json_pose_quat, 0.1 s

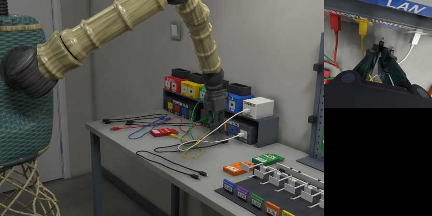R 790 -307 850, 14 -2 -99, -14 -99 0, 11. Base. Camera -366 -1544 1413, 56 79 -27, 82 -58 0
{"arm": {"position": [0.790, -0.307, 0.850], "rotation": [0.005, 0.995, -0.067, 0.069], "gripper": 0.011}, "base": [0.000, 0.000, 0.000]}

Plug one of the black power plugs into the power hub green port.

{"arm": {"position": [0.778, -0.305, 0.907], "rotation": [0.004, 0.996, -0.063, 0.069], "gripper": 0.000}}
